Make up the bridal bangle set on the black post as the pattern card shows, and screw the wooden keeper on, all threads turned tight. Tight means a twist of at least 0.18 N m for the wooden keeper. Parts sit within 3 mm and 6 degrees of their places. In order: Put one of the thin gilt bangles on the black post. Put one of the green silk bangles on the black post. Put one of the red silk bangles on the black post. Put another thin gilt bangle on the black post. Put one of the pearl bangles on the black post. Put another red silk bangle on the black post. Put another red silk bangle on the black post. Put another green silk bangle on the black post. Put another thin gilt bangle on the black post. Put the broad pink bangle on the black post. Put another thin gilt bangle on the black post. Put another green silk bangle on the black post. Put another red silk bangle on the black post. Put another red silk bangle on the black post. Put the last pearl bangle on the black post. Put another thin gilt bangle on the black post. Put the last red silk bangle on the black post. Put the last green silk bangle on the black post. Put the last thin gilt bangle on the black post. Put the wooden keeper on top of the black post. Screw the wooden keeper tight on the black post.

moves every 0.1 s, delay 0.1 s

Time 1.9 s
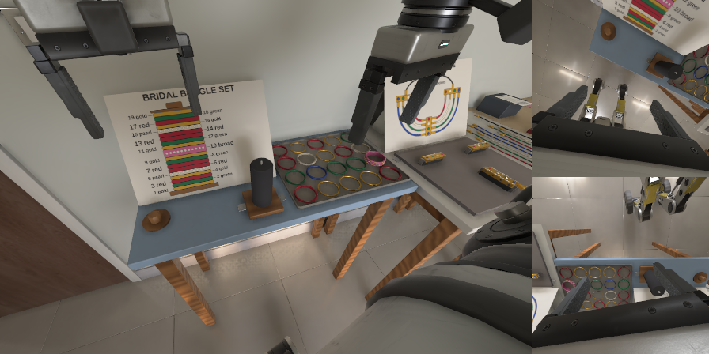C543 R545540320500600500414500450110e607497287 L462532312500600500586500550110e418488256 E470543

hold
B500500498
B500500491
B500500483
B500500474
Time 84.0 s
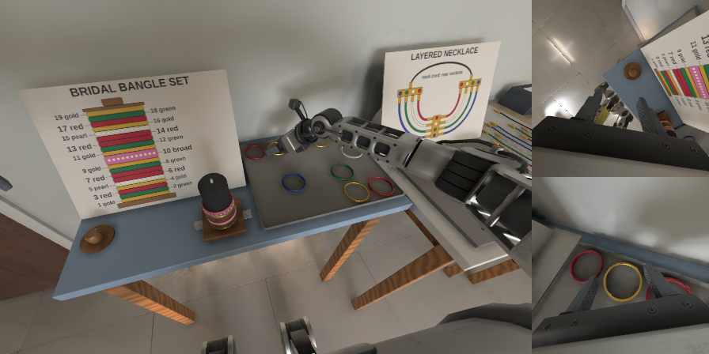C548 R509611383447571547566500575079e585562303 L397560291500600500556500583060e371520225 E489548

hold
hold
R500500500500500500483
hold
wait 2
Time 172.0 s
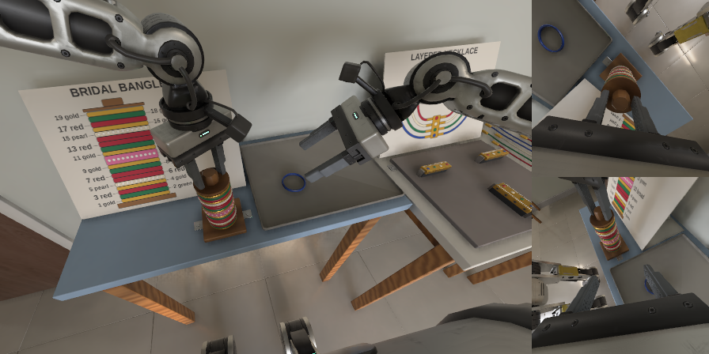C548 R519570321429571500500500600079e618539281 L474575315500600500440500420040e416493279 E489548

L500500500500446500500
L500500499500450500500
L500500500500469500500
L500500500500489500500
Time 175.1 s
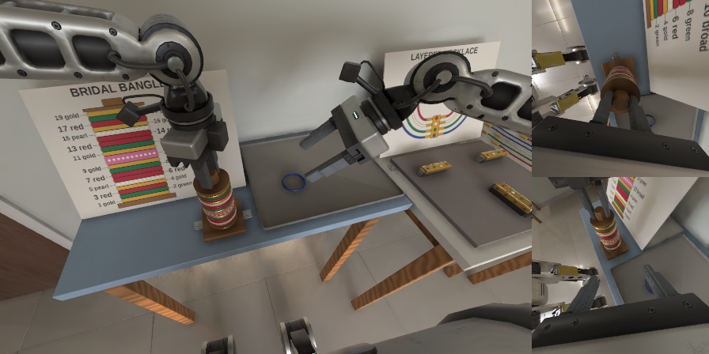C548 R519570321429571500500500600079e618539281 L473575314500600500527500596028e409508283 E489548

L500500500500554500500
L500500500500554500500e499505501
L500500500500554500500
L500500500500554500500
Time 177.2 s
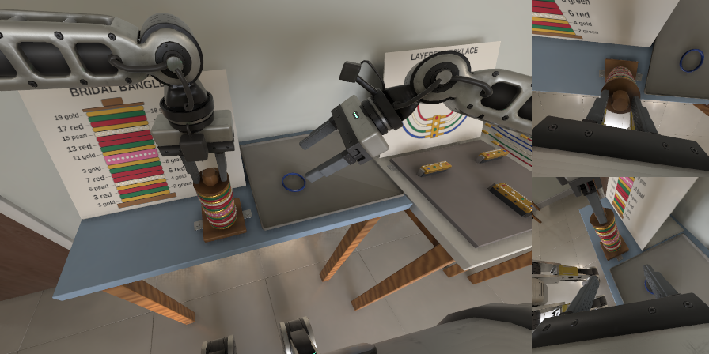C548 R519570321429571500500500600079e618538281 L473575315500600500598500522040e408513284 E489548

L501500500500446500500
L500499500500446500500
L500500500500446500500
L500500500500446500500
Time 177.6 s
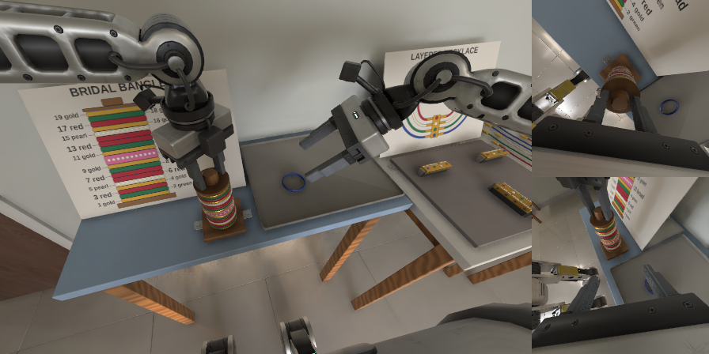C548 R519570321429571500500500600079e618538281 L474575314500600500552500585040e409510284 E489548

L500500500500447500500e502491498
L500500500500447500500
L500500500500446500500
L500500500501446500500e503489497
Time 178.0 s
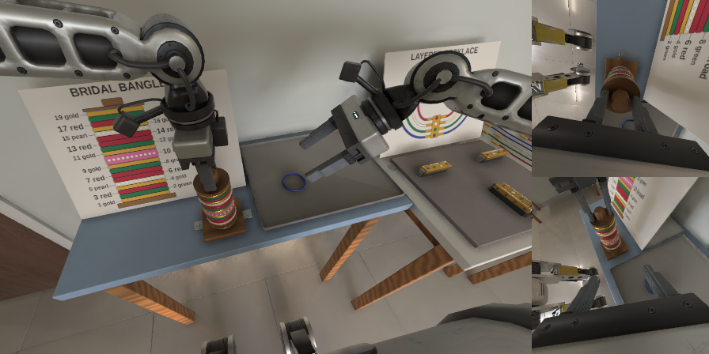C548 R519570321429571500500500600079e618538281 L474575314500600499475500597040e410507283 E489548

L500500500501447500500
L500500500500447500500
L500500500500446500500e506489498
L500500500500446500500
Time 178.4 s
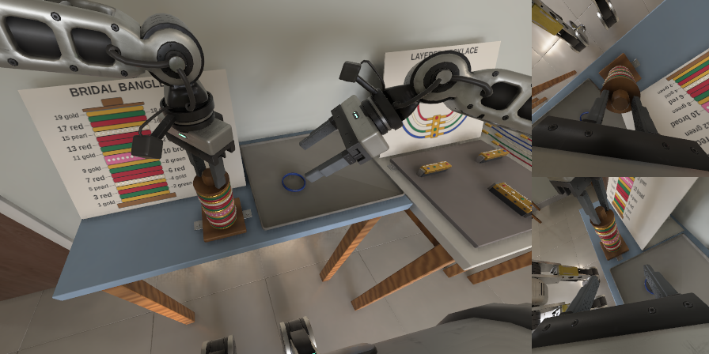C548 R519570321429571500500500600079e618538281 L474575315500600500413500549040e411503282 E489548

L500499500500447500500
L500499500500447500500
L500500500500446500500e507486496
L500500500500446500500
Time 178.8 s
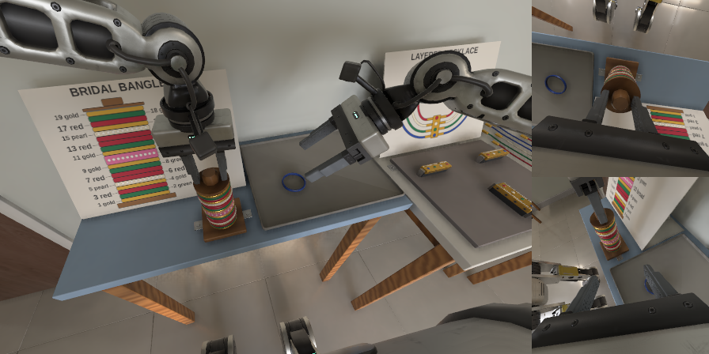C548 R519570321429571500500500600079e618538281 L474575315500600500404500472040e414498281 E489548

L500500500500446500500
L500500500500447500500
L500500500500447500500
L500500500500446500500e512484494
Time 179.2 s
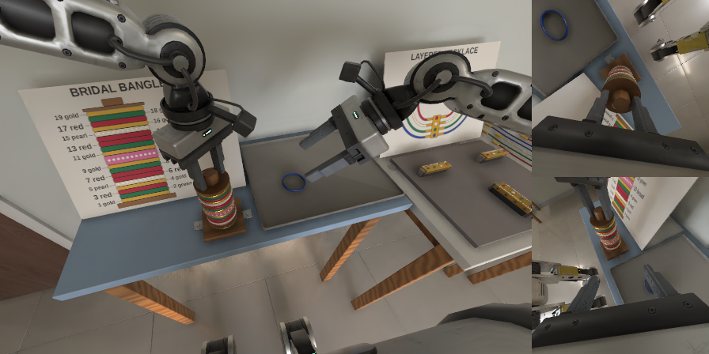C548 R519570321429571500500500600079e618538281 L474575315500600500454500411040e417492279 E489548

L500500500500450500500
L500500500500469500500
L500500500500489500500
hold
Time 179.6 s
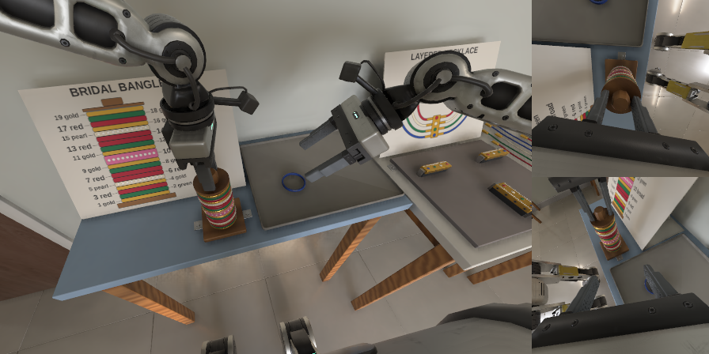C548 R519570321429571500500500600079e618538281 L473575315500600500510500401040e421487277 E489548

L500500500500500500475
hold
hold
hold
hold
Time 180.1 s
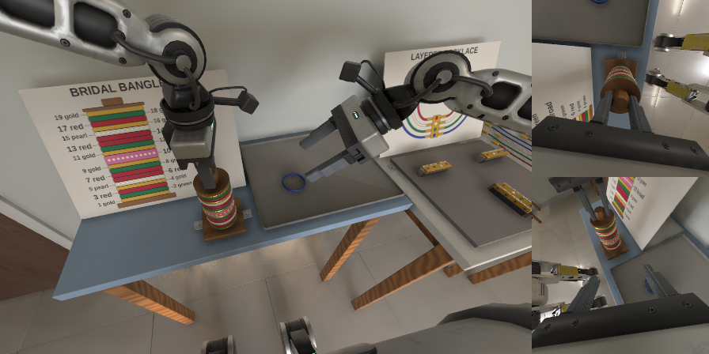C548 R519570321429571500500500600079e618538281 L474575314500600500510500401028e422487277 E489548

hold
L500500500500522500500
L500500500500543500500
L500500500500551500500
L500500501500551500500
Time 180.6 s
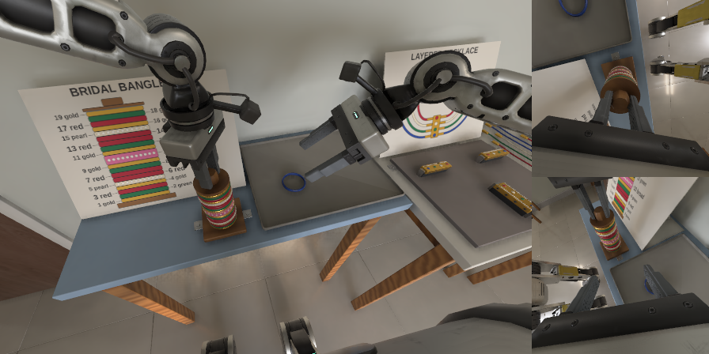C548 R519570321429571500500500600079e618538281 L474575314500600500470500405028e419489278 E489548

L500500501500551500500
L500500501500551500500
L500500501500551500500
L500500501500551500500
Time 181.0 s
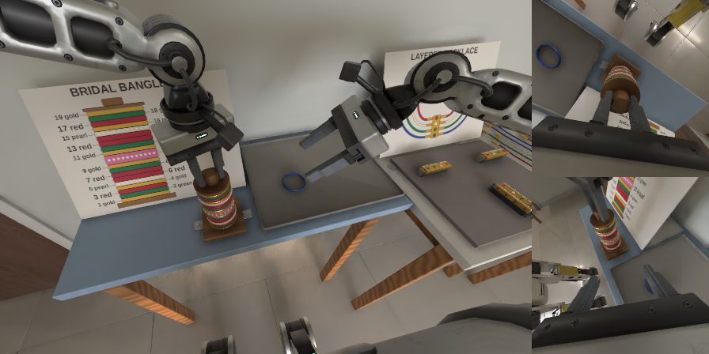C548 R519570321429571500500500600079e618538281 L474575314500600500412500452028e415495280 E489548

L500500501500551500500e495509503
L500500501500551500500
L500500501500551500500
L500500501500552500500
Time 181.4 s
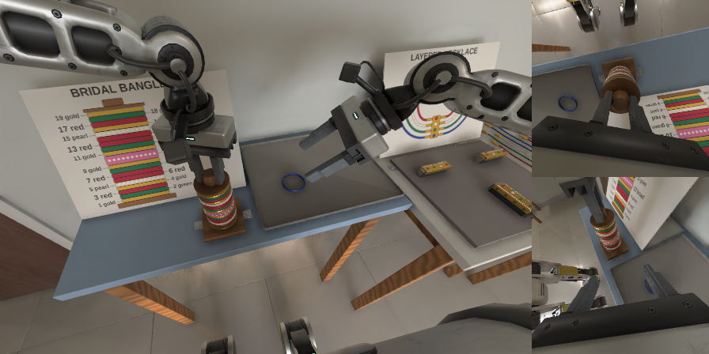C548 R519570321429571500500500600079e618539281 L474575314500600500403500526028e413500282 E489548

L500500501500552500500
L500500501500551500500e498508502
L500500501500551500500
L500500501500551500500
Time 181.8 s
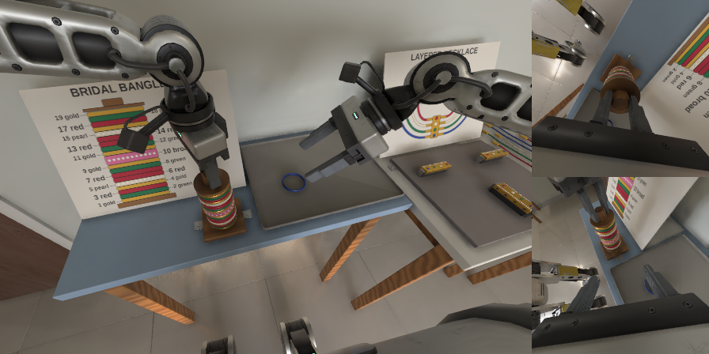C548 R519570321429571500500500600079e618539281 L474575314500600500449500586028e411505283 E489548

L500500501500551500500
L500500501500551500500
L500500501500551500500e499505501
L500500501500552500500
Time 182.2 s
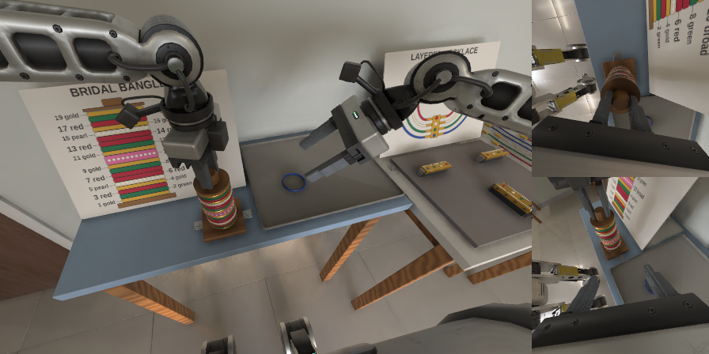C548 R519570321429571500500500600079e618538281 L473575314500600500522500598028e409509284 E489548

L500500500500552500500
L500500500500551500500
L500500500500551500500
L500500500500550500500e500504501
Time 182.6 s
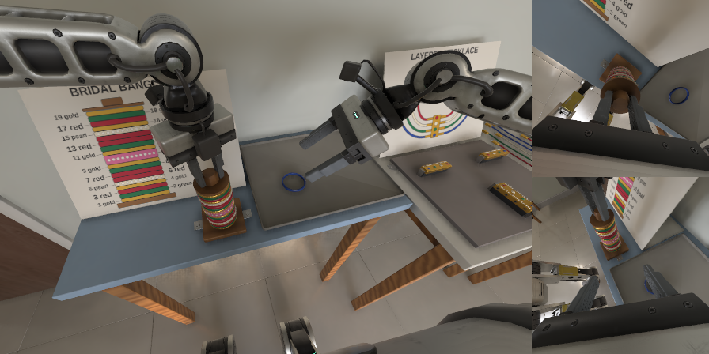C548 R519569321429571500500500600079e618538281 L473575314500600500584500555028e408512284 E489548

L500500500500544500500
L501500500500537500500
L500500500500531500500
L500500500500527500500
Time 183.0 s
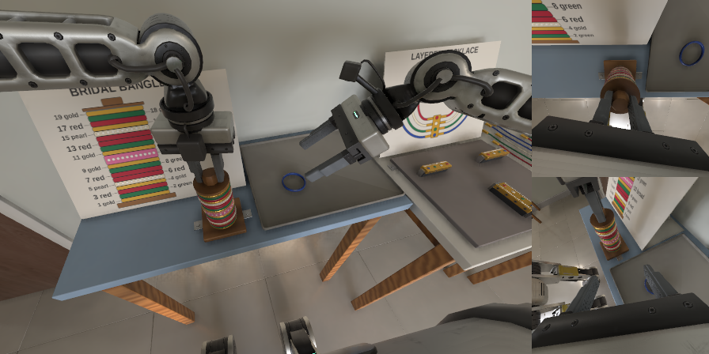C548 R519569321429571500500500600079e618538281 L474575315500600500600500497028e408514284 E489548

L500500500500523500500
L500500499500520500500
L500500500500516500500
L500500500500512500500
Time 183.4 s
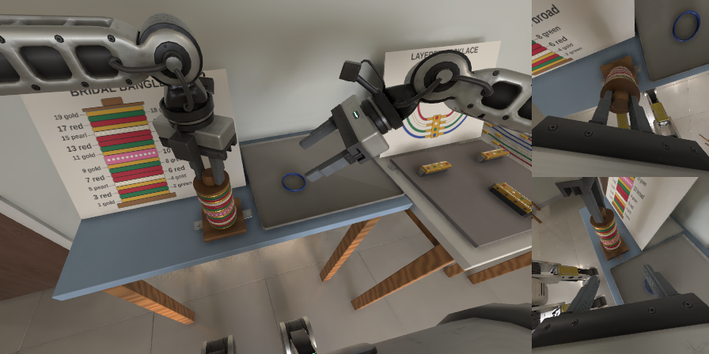C548 R519569321429571500500500600079e618538281 L474575314500600500594500466030e408515285 E489548

hold
L500500500500502500500
hold
hold
L500500500500500500511
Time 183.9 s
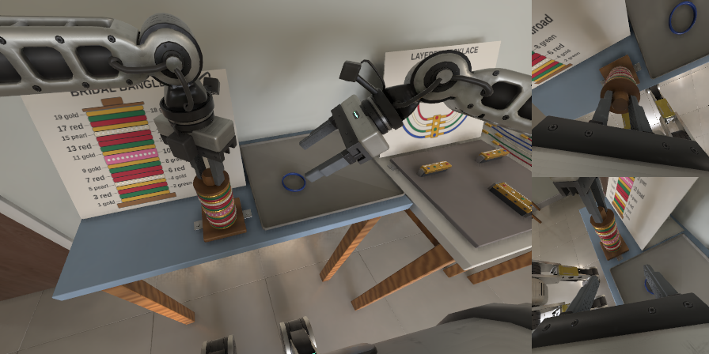C548 R519569321429571500500500600079e618538281 L474575315500600500591500459029e408516285 E489548

hold
hold
hold
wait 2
L500500500500488500500
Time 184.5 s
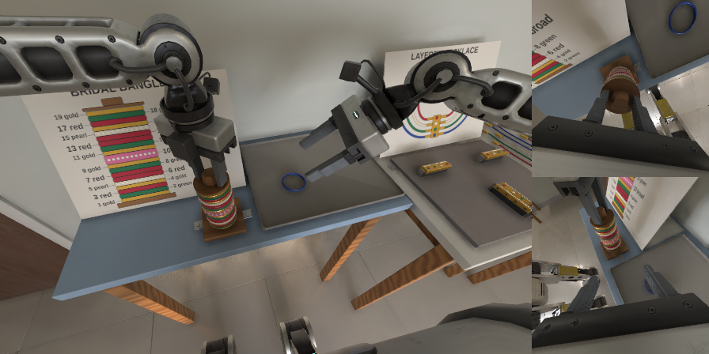C548 R519569321429571500500500600079e618538281 L474575315500600500591500459040e408516285 E489548

L500500500500475500500e501493499
L500500500500469500500
L500500500500471500500
L500500500500482500500
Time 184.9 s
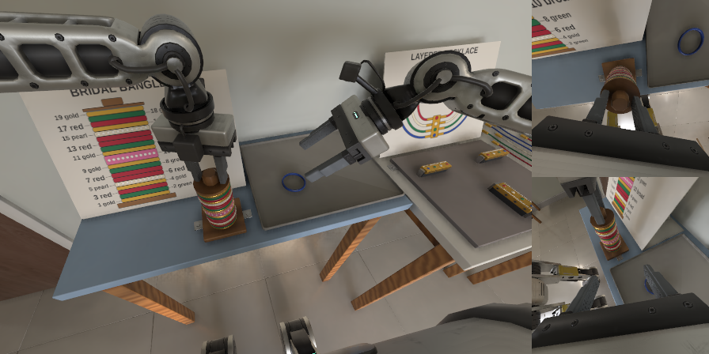C548 R519570321429571500500500600079e618538281 L474575315500600500600500493040e408514284 E489548

hold
hold
L500500500500500500475
hold
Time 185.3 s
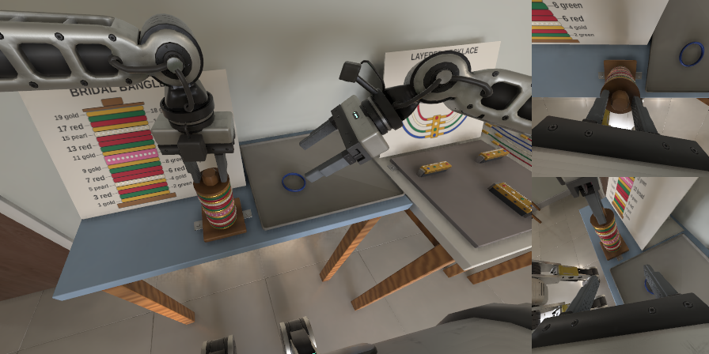C548 R519570321429571500500500600079e618538281 L474575315500600500600500504040e408513284 E489548

hold
hold
L500500500500501500500
L500500500500506500500
L500500500500512500500
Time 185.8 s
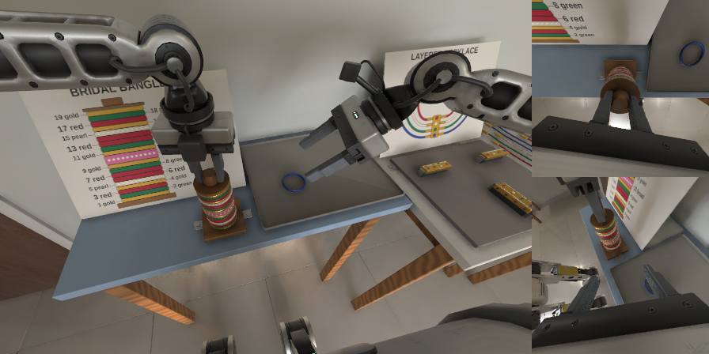C548 R519570321429571500500500600079e618538281 L474575315500600500600500503028e408513284 E489548

L500500500500513500500
L500500500500510500500
L500500500500507500500
hold
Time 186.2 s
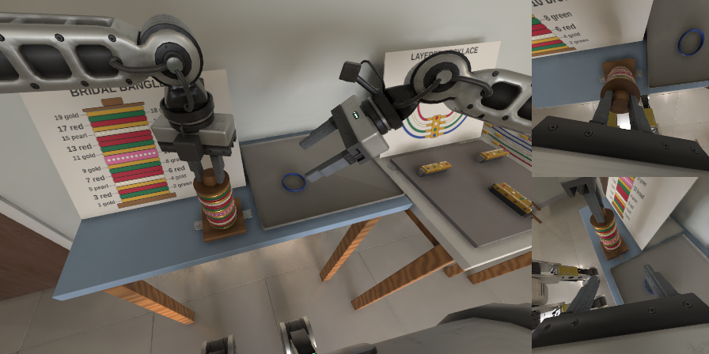C548 R519570321429571500500500600079e618538281 L474575315500600500599500488029e408514284 E489548

hold
L500500500500501500512
hold
hold
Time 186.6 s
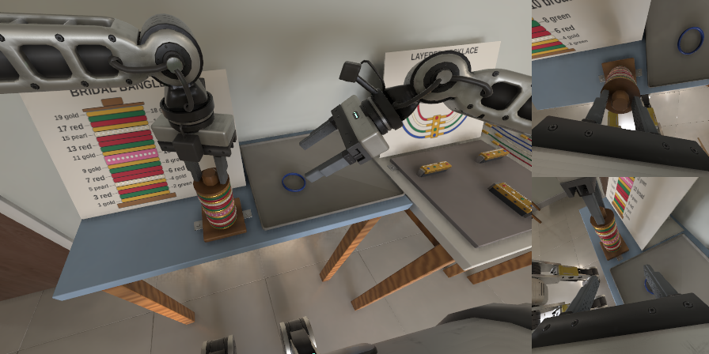C548 R519570321429571500500500600079e618538281 L474575315500600500599500486040e408514284 E489548

hold
L500499500500501500519
L499492499
L497483498
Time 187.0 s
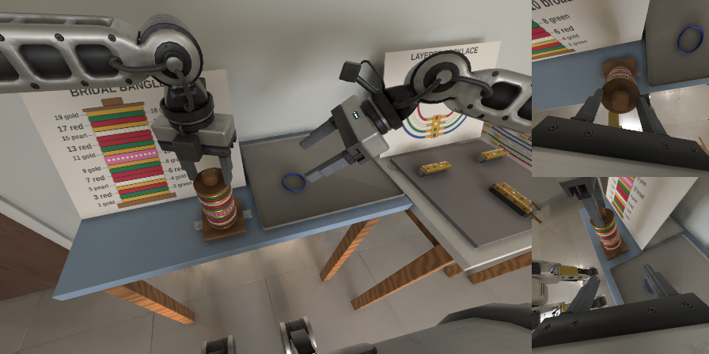C548 R519570321429571500500500600079e618538281 L474575314500600500599500485059e408514284 E489548

L491476493
L484473488
L476476482
L470482477
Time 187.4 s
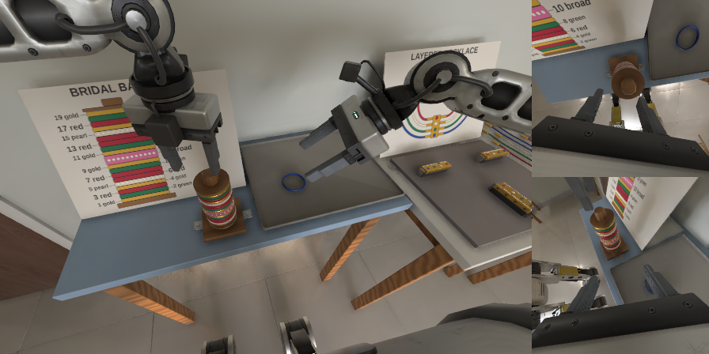C548 R519570321429571500500500600079e618538281 L468564311500600500599500485059e404510281 E489548

L470490477e473495474
L475495481
L482498486
L487499491
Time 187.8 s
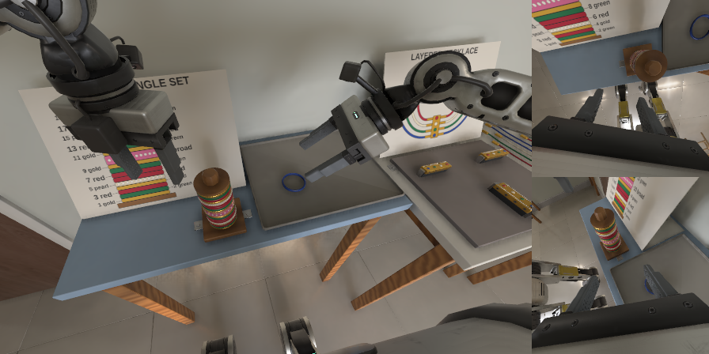C548 R519570321429571500500500600079e618538281 L457560302500600501599500485059e393509270 E489548

L493500495
hold
hold
hold
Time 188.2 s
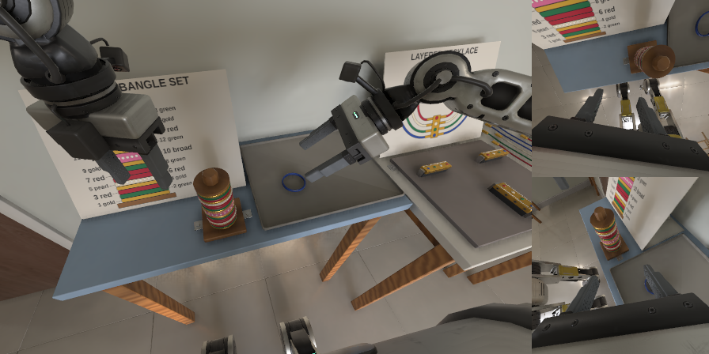C548 R519570321429571500500500600079e618538281 L454560300500600500599500485059e390509267 E489548

hold
hold
hold
hold
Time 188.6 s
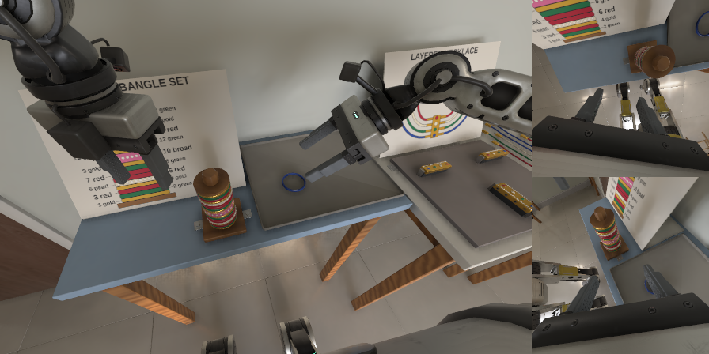C548 R519570321429571500500500600079e618538281 L454560300500600500599500485059e390509267 E489548

hold
hold
hold
hold
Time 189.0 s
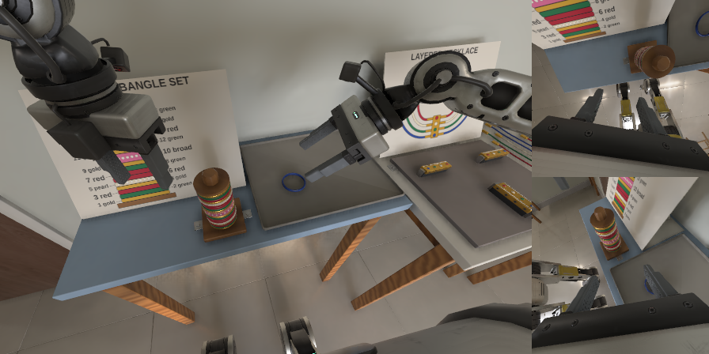C548 R519570321429571500500500600079e618538281 L454560300500600500599500485059e390509267 E489548

done
